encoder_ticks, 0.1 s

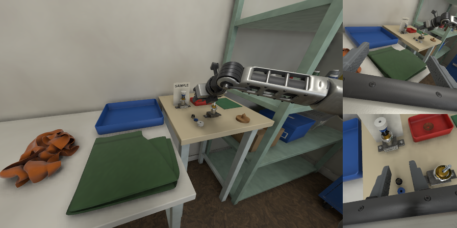R joints 113 70 -102 113 -119 65 57, 542 -333 100, 76 -9 -64, -12 -99 0, 36. L joints -16 43 65 143 -58 67 -17, 290 257 183, 64 -76 -7, -76 -65 2, 110. Torso joints 240. Base. Camera 125 -32 299, 81 -32 -49, -36 -93 0
3338,2845,892,3338,693,2791,2697,36,1866,2543,2784,3672,1391,2814,1851,110,240,0,0,2048

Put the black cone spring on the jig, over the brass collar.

3278,2833,875,3357,626,2745,2746,36,1866,2543,2784,3672,1391,2814,1851,110,240,0,0,2048
